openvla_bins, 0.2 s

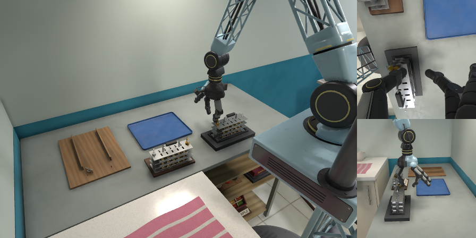R 163 -25 1193, 0 83 55, -34 -52 78, 45, tips 0 -36 176, 30 125 157, 0 32 178, -30 124 157. Base. Camera 1590, 1 -83 -56

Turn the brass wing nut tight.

143 130 125 128 128 128 72 128 128 128 128 128 128 128 128 128 128 128 128 128 128 128
